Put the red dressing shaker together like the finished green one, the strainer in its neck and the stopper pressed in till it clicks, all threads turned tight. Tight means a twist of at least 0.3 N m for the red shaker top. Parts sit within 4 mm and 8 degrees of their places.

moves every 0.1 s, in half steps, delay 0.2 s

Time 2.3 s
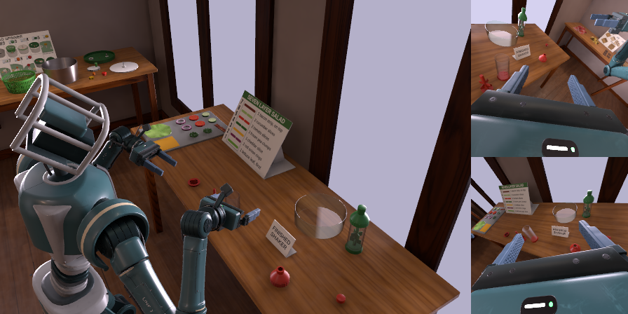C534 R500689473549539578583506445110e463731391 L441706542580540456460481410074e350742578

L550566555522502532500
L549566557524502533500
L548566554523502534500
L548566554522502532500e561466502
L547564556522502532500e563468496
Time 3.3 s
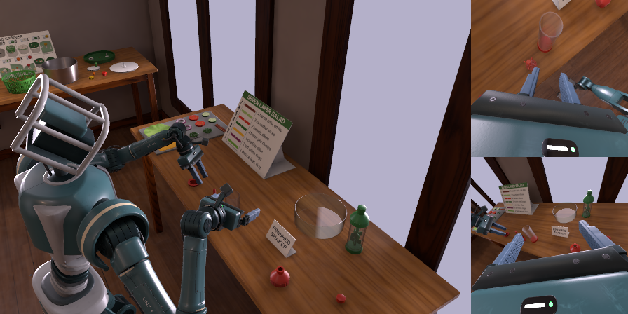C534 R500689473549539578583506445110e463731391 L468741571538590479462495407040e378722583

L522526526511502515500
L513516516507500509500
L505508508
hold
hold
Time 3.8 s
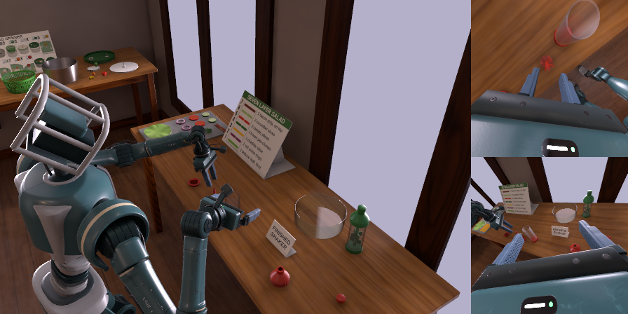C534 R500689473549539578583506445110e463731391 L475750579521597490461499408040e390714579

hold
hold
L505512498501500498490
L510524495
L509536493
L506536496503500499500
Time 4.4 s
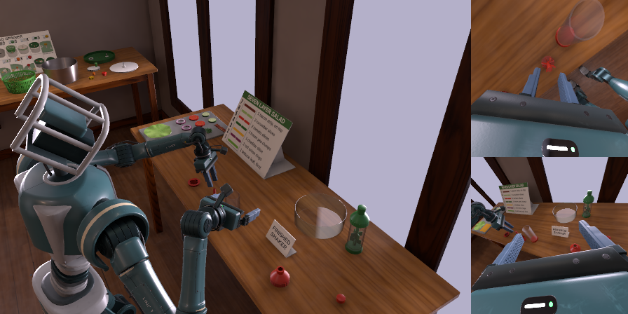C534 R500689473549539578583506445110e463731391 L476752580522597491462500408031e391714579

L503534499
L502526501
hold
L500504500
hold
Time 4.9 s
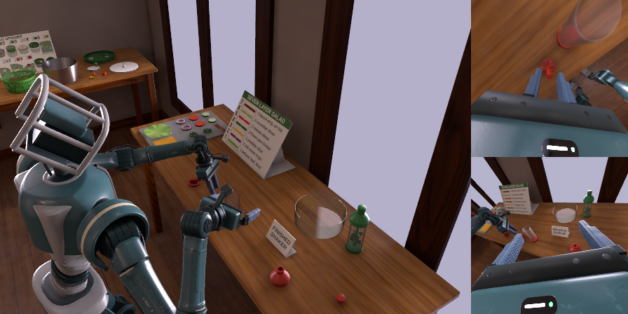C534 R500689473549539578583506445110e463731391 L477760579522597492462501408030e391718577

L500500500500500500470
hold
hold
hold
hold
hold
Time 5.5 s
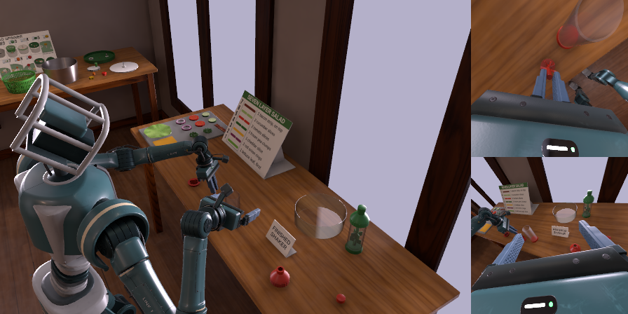C534 R500689473549539578583506445110e463731391 L477760579522597492462501408011e391718577

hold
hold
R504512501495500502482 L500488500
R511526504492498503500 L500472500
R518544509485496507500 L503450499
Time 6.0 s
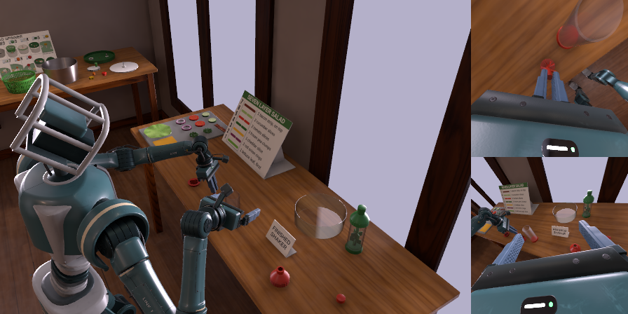C534 R500689473549540578583506445110e463731391 L477760579522597492462501408010e391718577

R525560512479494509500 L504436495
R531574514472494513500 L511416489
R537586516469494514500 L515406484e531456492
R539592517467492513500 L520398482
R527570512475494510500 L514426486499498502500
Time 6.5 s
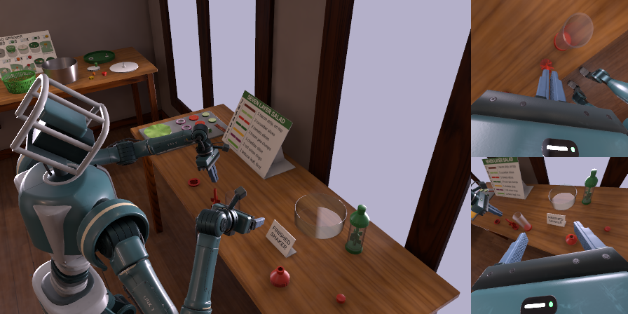C534 R507704476541557571585503448092e464728389 L479743577523597492462502408000e393711578

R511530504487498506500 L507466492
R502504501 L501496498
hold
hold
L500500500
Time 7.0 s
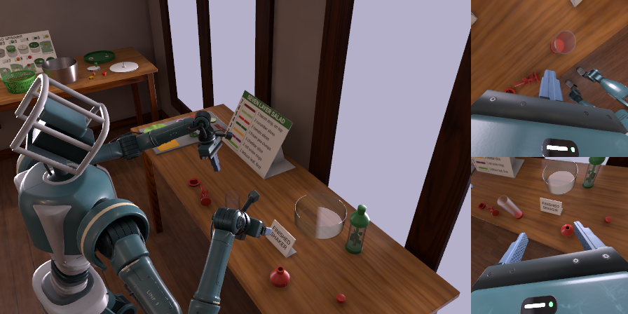C534 R511715478535570563587501450092e467721387 L481731575522597492463501407000e398703576

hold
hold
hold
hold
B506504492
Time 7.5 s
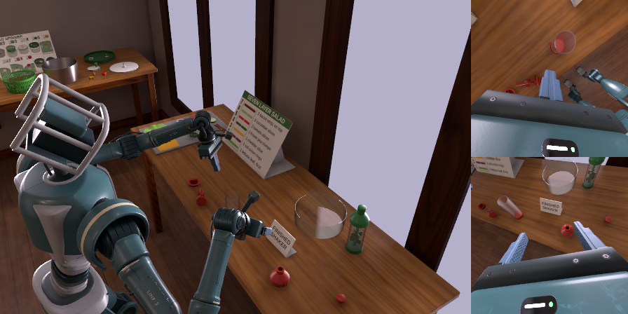C534 R511715478535569563587501450092e467721387 L481731575522597492462501407000e398703576

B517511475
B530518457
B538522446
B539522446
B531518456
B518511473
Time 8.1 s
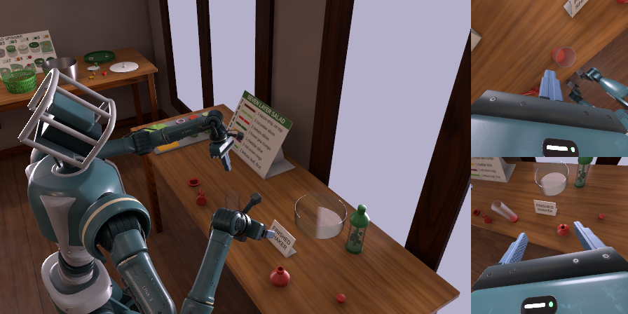C534 R515715475542569559581501441092e461721389 L495731575521597490453501412000e413703584

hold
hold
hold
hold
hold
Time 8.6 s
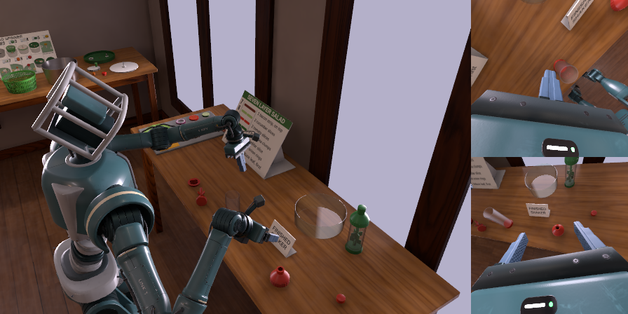C534 R517715472547569555575501434092e456721391 L506731573520597488445501416000e425703590

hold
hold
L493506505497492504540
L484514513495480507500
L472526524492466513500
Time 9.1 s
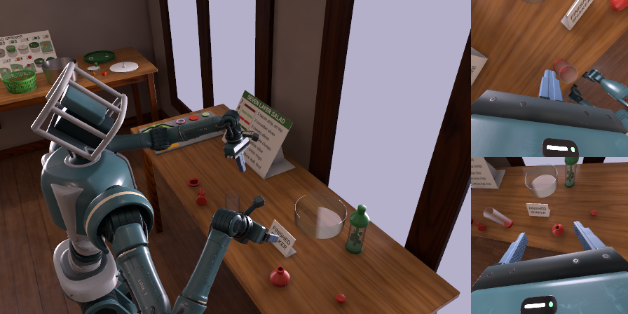C534 R517715472547569555575501434092e456721391 L506731573520597488446501416000e425703590

L462534532491454517500
L455542539488444520500
L452544543486438524500
L450546542484436524500
L449546540486436524500e465524529
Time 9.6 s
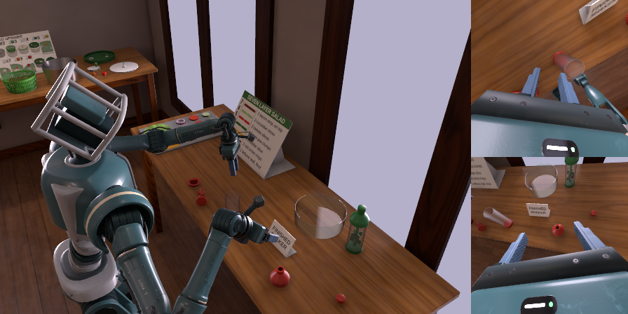C534 R517715472546569555575501434092e456721391 L497739581511598486482488402040e421709594

L449544540486436524500e462520530
L450544542486436524500e460514532
L450546542486436524500e461518528
L451544540486436524500
L451544538486436524500
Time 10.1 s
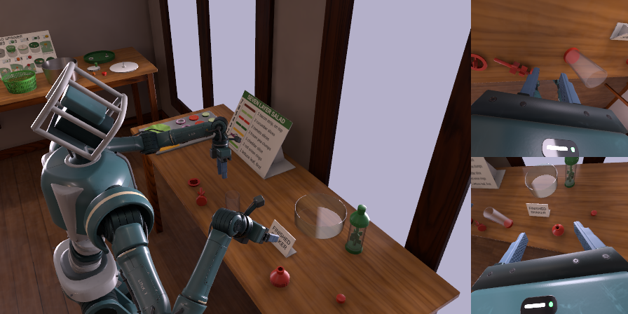C534 R517715472546569555575501434092e456721391 L484751592501597476543477412040e411715601

L453544541486436524500
L453544541486436524500
L455544541486436524500
L455544541486438524500
L455542537486440522500
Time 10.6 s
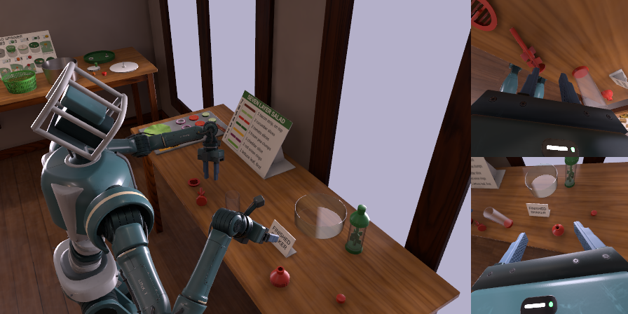C534 R517715472546569555575501434092e456721391 L471763603499593463588483455040e401721607

L462538534488448520500
L469530527491456517500
L478522521494468511500
L486514514495480507500
L493506507497490504500
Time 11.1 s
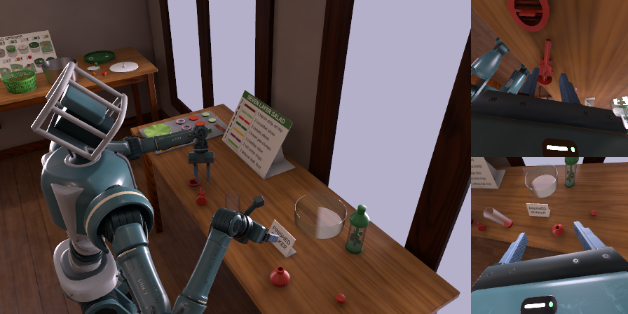C534 R517715472546569555575501434092e456721391 L462772611503588453600498502040e391726609

hold
hold
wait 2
L501510496500500500488
L499522494
L498538489
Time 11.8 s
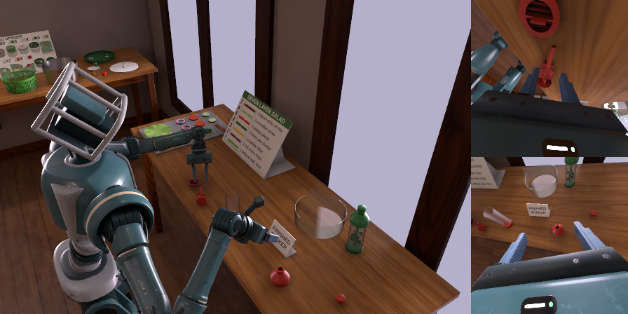C534 R517715472547569555575501434092e456721391 L460774613504587452600500508040e389727610

L498544489
L499544492
L499538496
L500530498
L500522500
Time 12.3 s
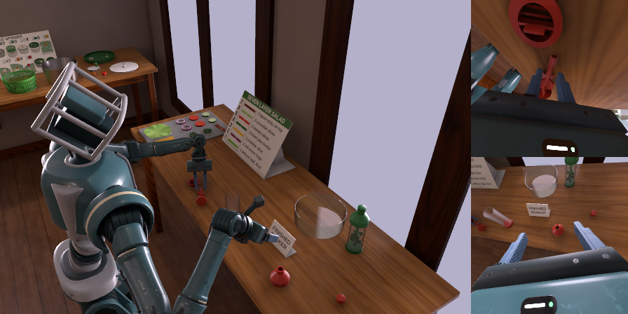C534 R517715472547569555575501434092e456721391 L460784610504587451600500508028e389730608

hold
hold
L500500500
L500500500500500500472
hold
hold
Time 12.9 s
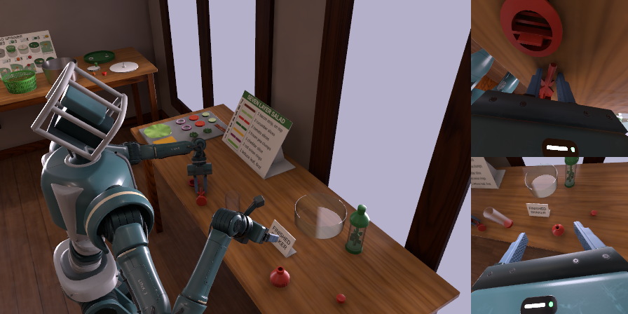C534 R517715472547569555575501434092e456721391 L460787610504587452600500508028e390731606

hold
hold
hold
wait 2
L500488500
L502476498502502498500
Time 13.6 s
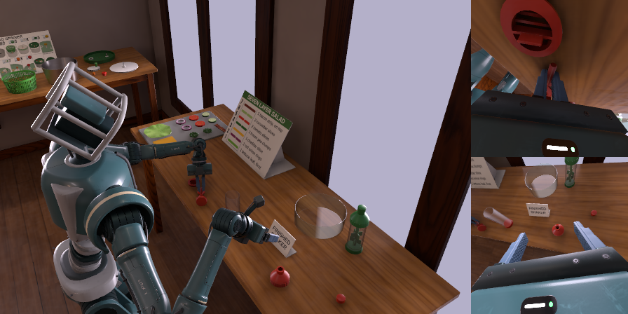C534 R517715472547569555575501434092e456721391 L460787610504587452600500508010e390731606

L506468499513512496500
L511470498525524496500
L513470496531532497500e510492502
L515470494533534497500
L515470494531532495500
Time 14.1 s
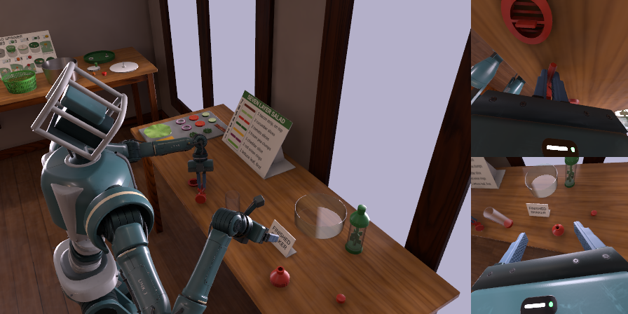C534 R517715472547569555575501434092e456721391 L462781610501593463600497497010e389729608

L517470495531532495500
L517472495531532495500
L519472493532534491500
L519474495531534487500
L521476495529534485500
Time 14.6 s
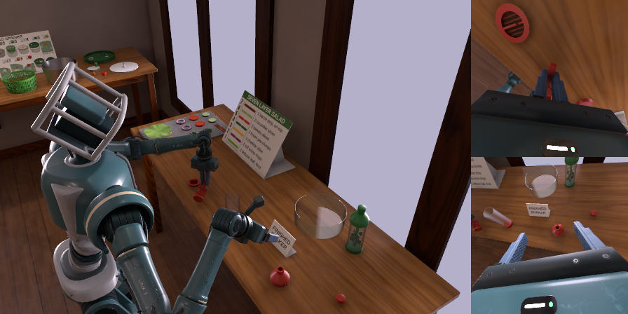C534 R517715472547569555575501434092e456721391 L466773608499600492594499467010e392726609

L521478495527532482500
L521480493527532482500
L522480491527534482500
L524480492528534480500
L524482492524532478500
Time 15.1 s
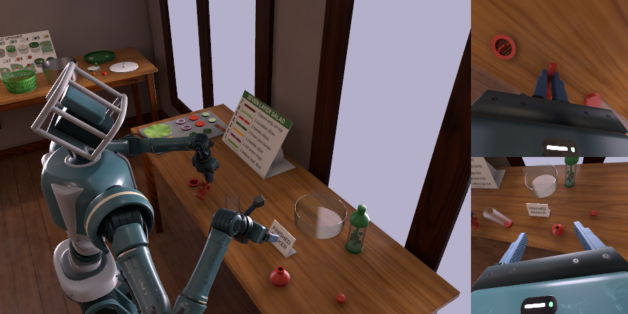C534 R517715472547569555575501434092e456721391 L471767607515598516580498439010e390725611

L524486490520532477500
L522490490518532475500
L522490490516530474500
L522490490515530474500
L522492488515530472500
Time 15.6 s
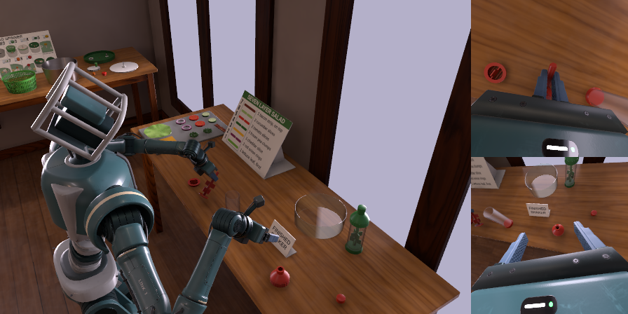C534 R517715472546569555575501434092e456721391 L477763604541587527558498419010e385724613

L522494488517532472500
L521496485517532472500
L523498486511530473500
L521500483507528473500
L521502485505528472500
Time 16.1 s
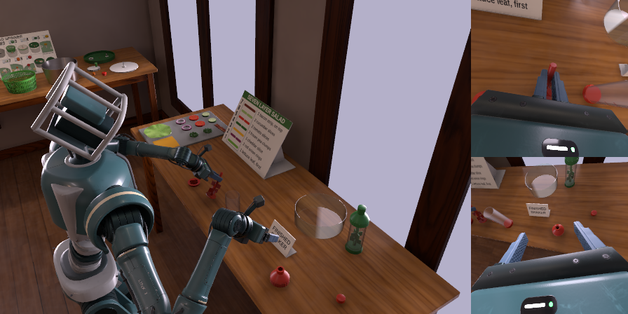C534 R517715472546569555575501434092e456721391 L483762601568570523533499405010e377726615

L517506485503528472500
L517506485503528472500
L517506483503528470500
L517508483503528472500e484522487
L515508484502526474500e490522486
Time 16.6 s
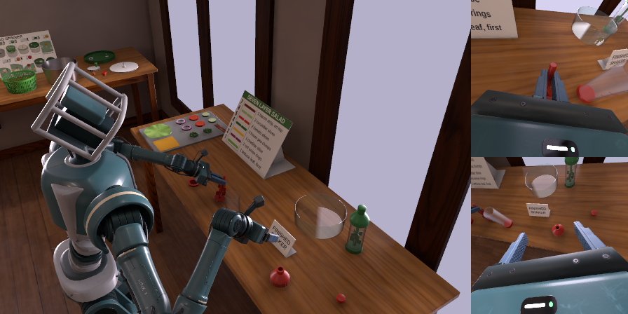C534 R517715472546569555575501434092e456721391 L488763596586550505507498400010e369728614

L513504486502520478500e496514489
L508502491501514484500e501506496
L505502495e500504498
L502500498500502498500
hold
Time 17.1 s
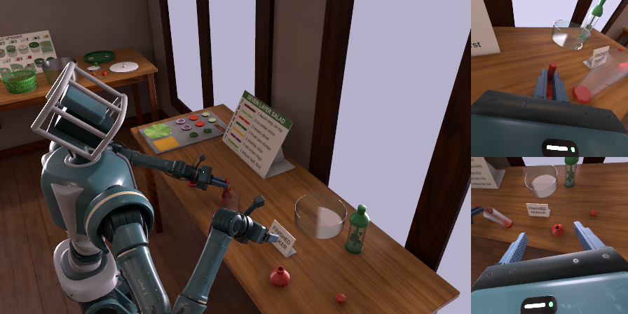C534 R517715472546569555575501434092e456721391 L491764593594533489489500401010e367732612

hold
L500506500
L500512500
L500512500
L500506500e497508493
Le497508493
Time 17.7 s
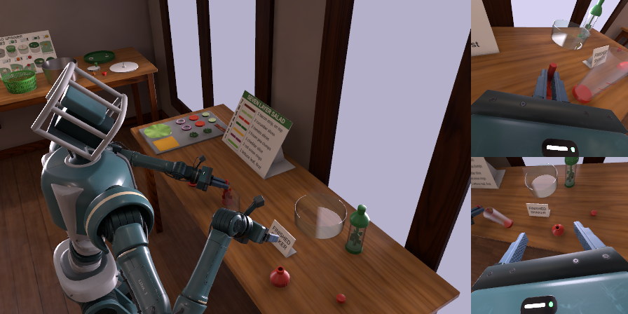C534 R517715472547569555575501434092e456721391 L491765593594533489488500401010e367733611

hold
hold
L500500500500500500500
hold
hold
hold
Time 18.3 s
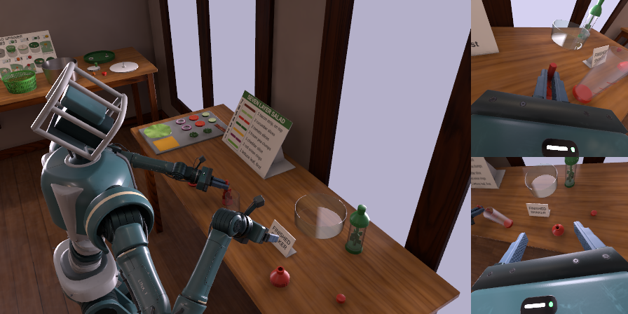C534 R517715472547569555575501434092e456721391 L491765593594532489488500401010e367734611

L500500500500500500515
hold
hold
hold
hold
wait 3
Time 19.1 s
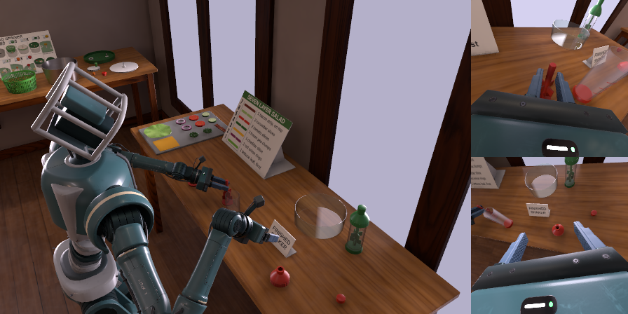C534 R517715472547569555575501434092e456721391 L491766593594532489488500401025e367734611

L498502502501498508500
L496502501503498519500e509486510
L496500501503496529500
L496496499503496533500
L496494501502496535500
L494494501502494537500
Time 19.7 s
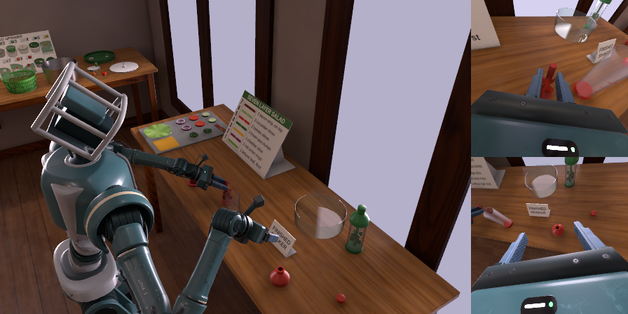C534 R517715472547569555575501434092e456721391 L491766593588546492491500400025e368732612

L496494499502494537500
L496492499502496537500
L498492502502496537500
L498492500502494537500
L500494500502494537500
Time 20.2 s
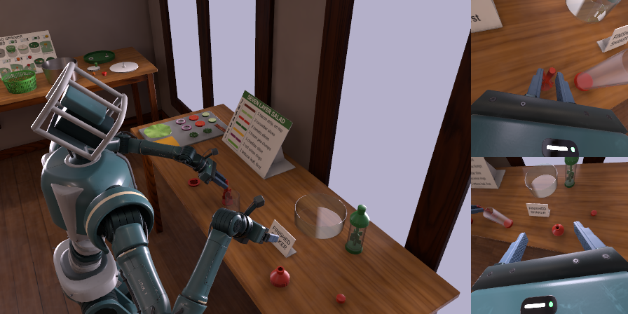C534 R517715472547569555575501434092e456721391 L489764593569572496495500400025e378724616

L500494500500494536500
L502494500500496536500
L502492500500496536500
L502492498500494536500
L502494498500494535500
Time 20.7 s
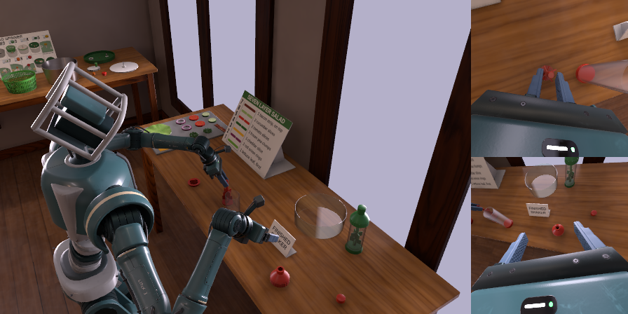C534 R517715472547569555575501434092e456721391 L489762593542591500499500400025e392717614

L502496500500496526500
L502496500499498518500
L500496500500498510500
L500498500
hold
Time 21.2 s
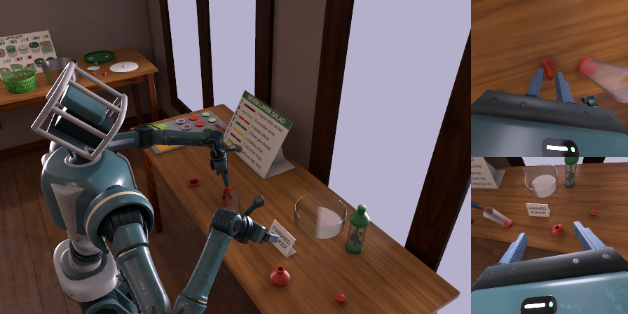C534 R517715472547569555575501434092e456721391 L490761593519598500503500400025e405711608

hold
L500500500500500500474
hold
hold
hold
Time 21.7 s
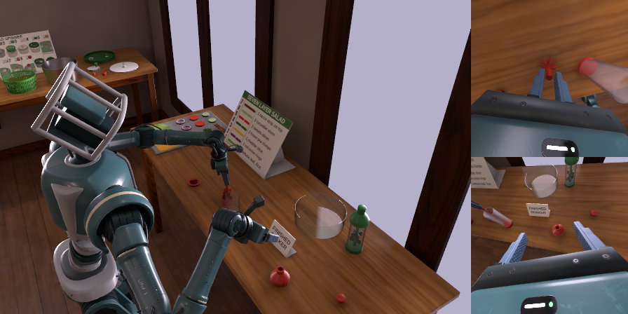C534 R517715472547569555575501434092e456721391 L490761593518598501504500400016e406711607

hold
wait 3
R504510503496494499500 L500488500
R505522507490486500500 L500470500
R510538512484474499500 L503446496
R513550518478464498500 L502430490
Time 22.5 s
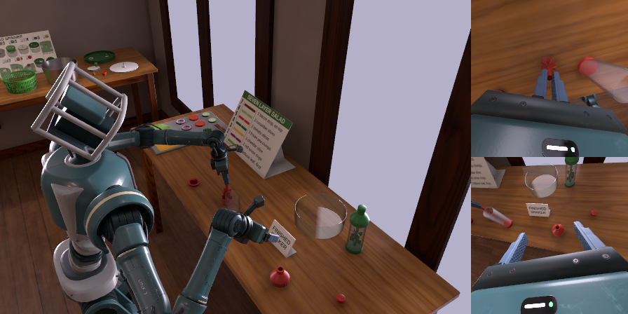C534 R517716472546570555576501436092e456720391 L490760593518598501504500400010e406711608

R516560523474456500500 L502412478
R518562523472454499500 L503404470
R517556519474460498500e541436507 L505408468
R516550513478466498500e538486525 L505418470
R513550516480466499500e538532541 L503420470
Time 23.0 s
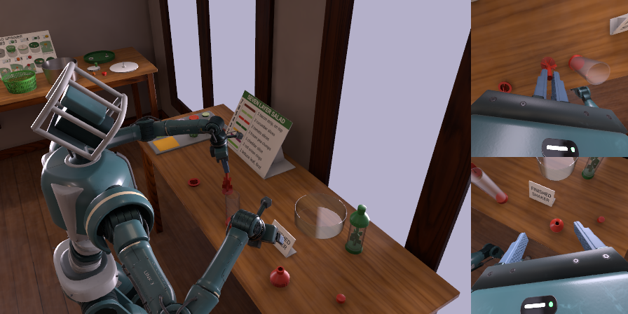C534 R521729477528581552593490464092e464707390 L490741589519598501504500400010e409702608

R515556519476460500500e542548554 L504412462
R517562519472456499500 L507414448
R521564520470454499500 L508438428e531456473
R519566519470454497500 L508472416e527464474
R519564519470454497500 L507504424e522484477
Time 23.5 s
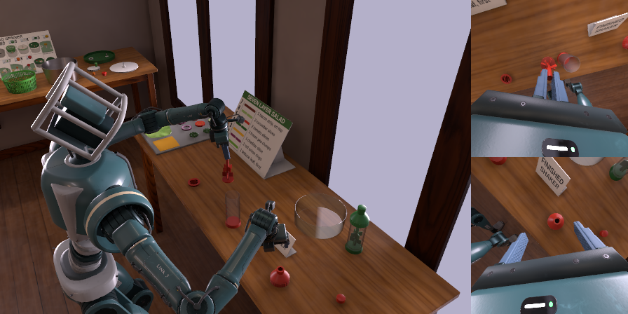C534 R526744480513591539599486501092e474712401 L491718580518598501504500400010e416691604

R521562518470454497500 L506520442
R521564518472454499500 L504526462498500500500
R522558516472456499500 L504516478
R518552513476462498500 L500508490
R516542511480470499500
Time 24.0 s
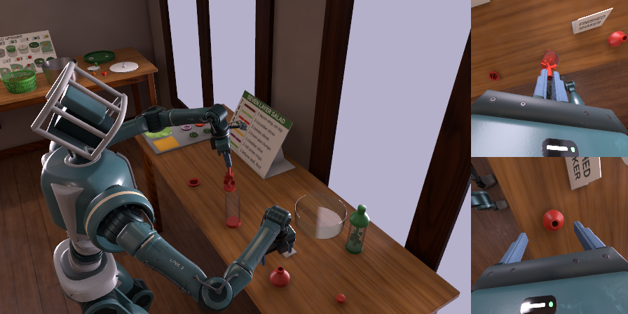C534 R531761485501599517589491545092e483720419 L493718563518598501504500400010e421688598

R511530506486478498500 L500500500
R507518505490486498500
R504508503
hold
hold
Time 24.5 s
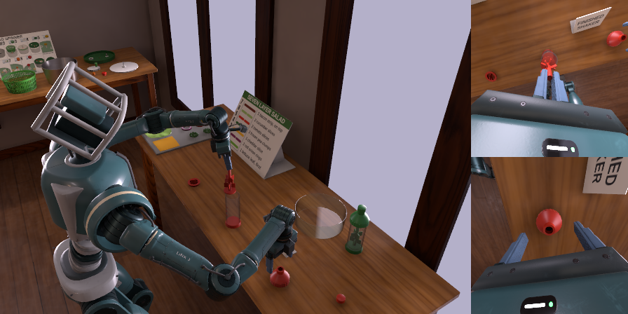C534 R535771487500600500575500566092e487721430 L493719561518598501504500400010e422688598

L509506497
L515514496
L515522496
L508524499
L502528498
